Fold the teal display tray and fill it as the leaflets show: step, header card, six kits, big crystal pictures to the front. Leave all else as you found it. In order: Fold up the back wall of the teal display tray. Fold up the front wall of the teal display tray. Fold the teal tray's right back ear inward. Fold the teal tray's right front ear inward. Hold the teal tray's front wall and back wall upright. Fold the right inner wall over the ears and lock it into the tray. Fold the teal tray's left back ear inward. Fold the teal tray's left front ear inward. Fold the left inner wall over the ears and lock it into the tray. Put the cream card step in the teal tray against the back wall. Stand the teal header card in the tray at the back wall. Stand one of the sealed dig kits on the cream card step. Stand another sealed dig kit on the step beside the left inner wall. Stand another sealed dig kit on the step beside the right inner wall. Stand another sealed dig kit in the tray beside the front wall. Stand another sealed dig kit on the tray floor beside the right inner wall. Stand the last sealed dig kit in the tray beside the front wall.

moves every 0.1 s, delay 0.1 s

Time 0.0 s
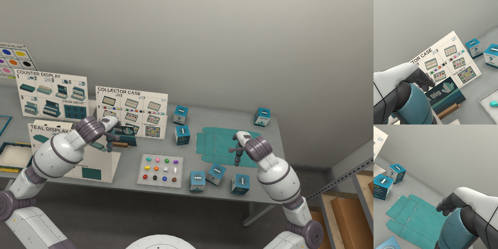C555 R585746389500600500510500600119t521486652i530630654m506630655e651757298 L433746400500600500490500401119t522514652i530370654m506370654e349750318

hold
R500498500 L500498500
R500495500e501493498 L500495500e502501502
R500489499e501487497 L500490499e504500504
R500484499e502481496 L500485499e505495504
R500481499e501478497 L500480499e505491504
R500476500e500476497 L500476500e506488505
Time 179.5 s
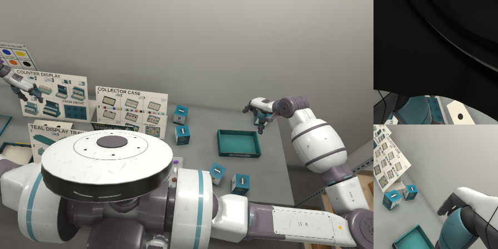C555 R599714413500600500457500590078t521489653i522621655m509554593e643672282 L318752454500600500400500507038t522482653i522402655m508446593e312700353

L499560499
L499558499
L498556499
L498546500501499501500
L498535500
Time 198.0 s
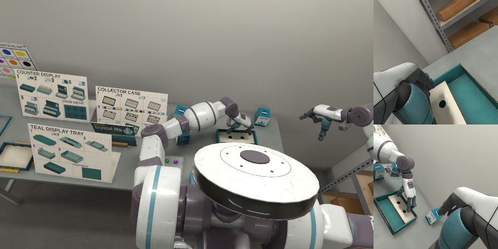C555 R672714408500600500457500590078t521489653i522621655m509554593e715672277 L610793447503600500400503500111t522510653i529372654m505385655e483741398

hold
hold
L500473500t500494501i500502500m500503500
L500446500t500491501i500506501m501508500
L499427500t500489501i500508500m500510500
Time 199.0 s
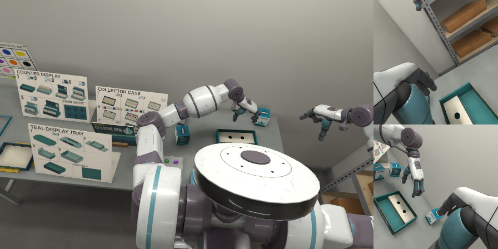C555 R672714408500600500457500590078t521489653i522621655m509554593e715672277 L606756447503600501400503499087t521494653i530385655m506388654e478726406

L440471492499485502500t500489500i500511500m500511500
L435484490499484501500t500490500i500511500m500511500
L432495490499484501500t500491500i500510500m500511500
L432499491499485502500t500492500i500511500m500511500
L432500491499485502500t500492500i500511500m500505500e441494472
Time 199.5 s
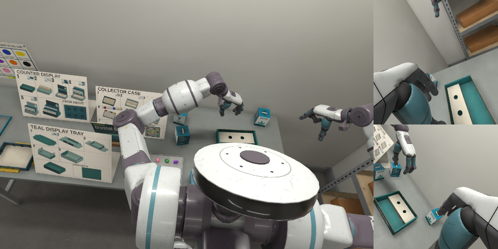C555 R671714408500600500457500590078t521489653i522621655m509554593e715672277 L577742444501600501403501475054t522478653i530401655m506406654e451723401

L432500491498485502500t500498500i500505500m500504500
L431499491498485502500t500498500i500505500
L432499490498486502500i500502500m500501500
L432500490498486502500t500493499i500506499m500503500
L432500491498485502500t500498500i500501500m500501500
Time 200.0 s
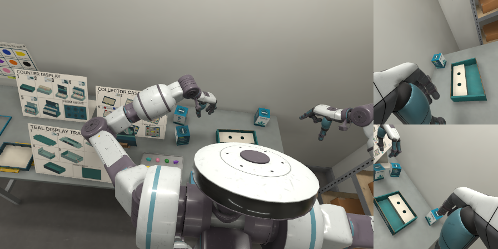C555 R672714408500600500457500590078t521489653i522621655m509554593e715672277 L543742441499600499413498451039t521472653i530412655m506413654e421720385

L432499491499485502500t500495499i500504499m500502499
L432499491499485502500t500502500i500498500m500499500
L432499491498486502500e457475453
L432500491498485502500e460472451
L432499491498485502500e463470450
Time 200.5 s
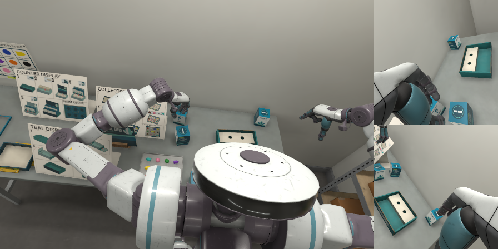C555 R672714408500600500457500590078t521489653i522621655m509554593e715672277 L508741438497600497429495430035t521469653i530414654m506414654e397711363

L432499490498485501500e467469448
L432499491498486501500e470466448
L432499491498485501500
L432499491498485502500
L433499490499485501500
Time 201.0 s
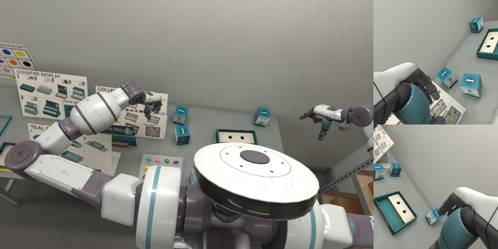C555 R672714408500600500457500590078t521489653i522621655m509554593e715672277 L474741434496600493449492414036t521470653i530413654m506413654e379695338

L432499491499485501500
L431499491498485501500
L432499491498485501500
L432499491498486501500
L433499491499486501500
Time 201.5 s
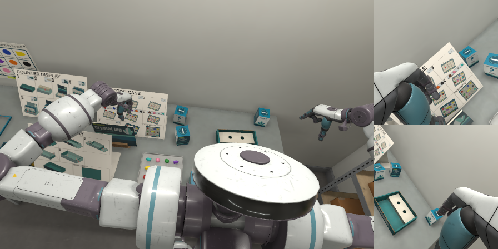C555 R672714407500600500457500590078t521489653i522621655m509554593e715672277 L439740431497599489473489404036t521470653i530413654m506413654e372675316

L437499491498486500500
L448500493499488500500e501480479
L460499495499491501500e501489487
L478500497
L492500499
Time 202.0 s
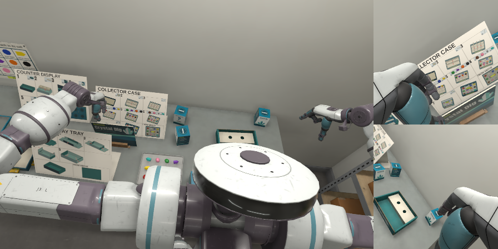C555 R671714407500600500457500590078t521489653i522621655m509554593e715672277 L411740428500599487494487401036t521470653i530413654m506413654e371662303

hold
hold
L500499500500500500500
L500500500
B500498500
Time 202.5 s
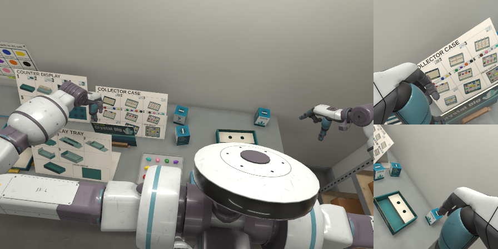C555 R672714408500600500457500590078t521489653i522621655m509554593e715672277 L409740428499599486496486401036t521470653i530413654m506413654e371661303

B500491500
B500482499
B500475499
B500473499
B500477499
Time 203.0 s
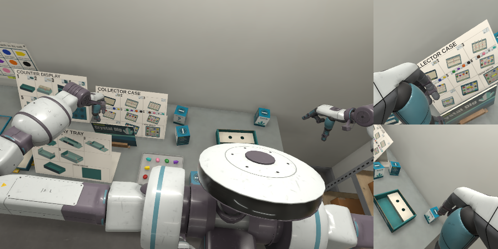C555 R676713407501600500457501590078t521489653i522621655m509554593e721672276 L414740428500599486496486401036t521470653i530413654m506413654e377661303

B500485499
hold
hold
hold
hold
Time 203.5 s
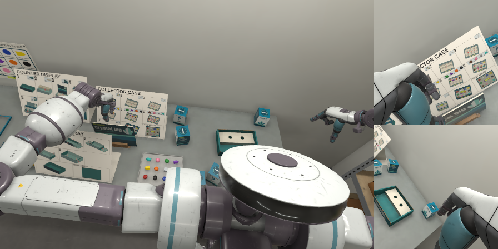C555 R685714406500600500457500590078t521489653i522621655m509554593e728672275 L422740427499599486495486401036t521470653i530413654m506413654e384661303

hold
hold
hold
hold
hold
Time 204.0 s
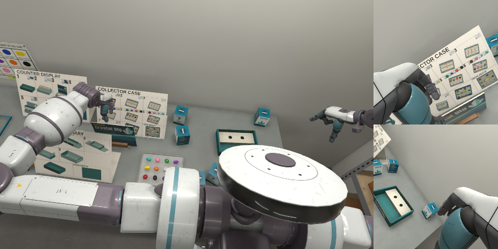C555 R685714406500600500457500590078t521489653i522621655m509554593e727672275 L422740427499599486495486401036t521470653i530413654m506413654e384661303

L498512500
L498522500
L499527500
L498522501
L498514501
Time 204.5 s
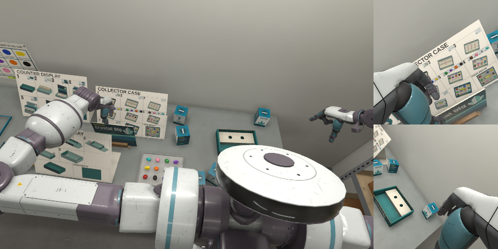C555 R684714406500600500457500590078t521489653i522621655m509554593e727672275 L421747427499599486495486401036t521470653i530413654m506413654e384662304

hold
hold
hold
hold
hold
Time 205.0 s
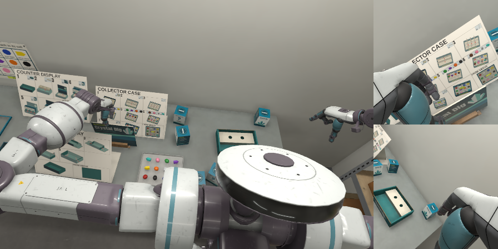C555 R684713406500600500457500590078t521489653i522621655m509554593e727672275 L420750428499599486495486401036t521470653i530413654m506413654e384663305

L503507499506501500500t500499500m500501500
L506515498512502500500t500496500i500504500m500504500
L507523497512502500500
L506527498507501499500m500505500
L503528499503501499500t500497500i500503500m500503500
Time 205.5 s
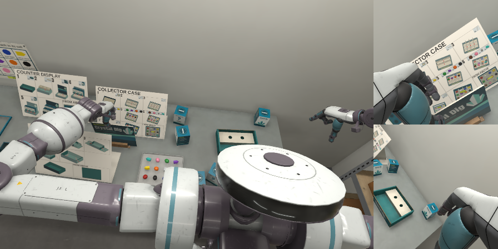C555 R684714406500600500457500590078t521489653i522621655m509554593e727672275 L422755428499600498494497400031t522467653i530416654m506417654e384660302

L501525500i500501500m500501500
L500517501t500501500i500500501
L500511500i500499500
L500506500t500495499i500504499m500502499
Lt500500501i500502500m500501500
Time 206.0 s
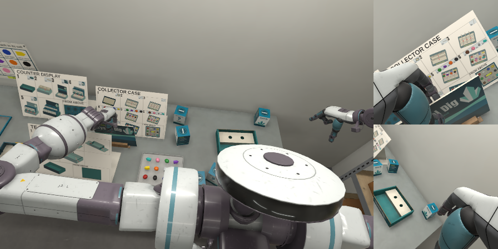C555 R684714406500600500457500590078t521489653i522621655m509554593e727672275 L423766428500600500493500400028t522466653i530417655m506419654e383663304

Lt500499500
Lt500494499i500504499m500502500
Lt499500500i501500500m500499500
Lt500499500i500503500m500502500
Lt500499501i500502501m500504501
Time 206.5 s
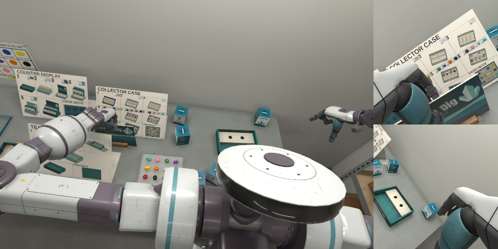C555 R684714406500600500457500590078t521489653i522621655m509554593e727672275 L423766428500600500493500400019t522461652i530422654m506421654e383664304

Li500504500
Lt500497500i500505500m500505500
Lt500496500i500505500m500506500
Lt500496500i500505500m500506500
Lt500496500i500505500m500506500
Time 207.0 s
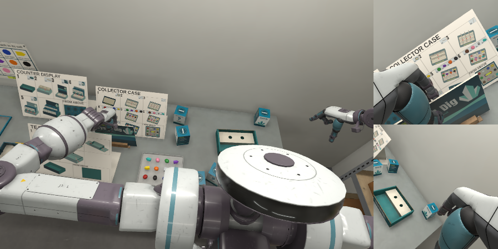C555 R684714406500600500457500590078t521489653i522621655m509554593e727672275 L423766428500600500493500400012t522460653i530427655m506427655e383664304

Lt500496500i500505500m500506500
Lt500496500i500505500m500505500
Lt500496500i500505500m500501499
Lt500499500i500501500m500502499
Lt500493498i499504498m500504498
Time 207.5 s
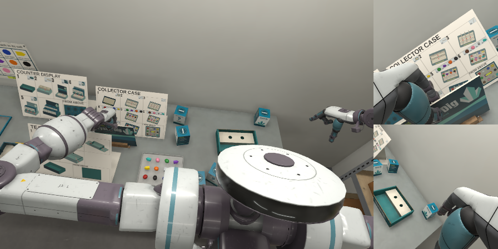C555 R684714406500600500457500590078t521489653i522621655m509554593e727672275 L423766428500600500493500400001t522455653i530433655m506433655e383664304

Lt501487495i499508496m500506497
Lt502483494i499511495m501507497
hold
Li500511496m501507497
hold
L500499499
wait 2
